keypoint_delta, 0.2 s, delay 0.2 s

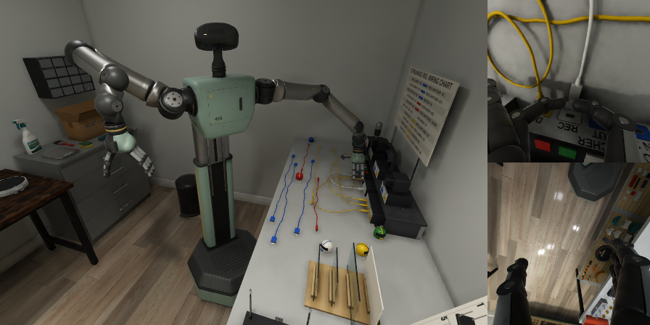R -408 397 702, 0 100 0, 100 0 10, 126, tips 0 -75 145, 23 74 147, 0 74 147, -23 74 147. L 676 749 1230, 3 98 -22, 32 20 93, 8, tips 0 14 129, 23 -102 129, 0 -12 131, -23 -102 130. Base. Camera 764, -1 46 89, 100 2 0

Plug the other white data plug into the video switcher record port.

R500500500500500501500499501m500500500r500500500 L483485501513502533500504506t500507500i500499500m500492500r500500500 B500500500
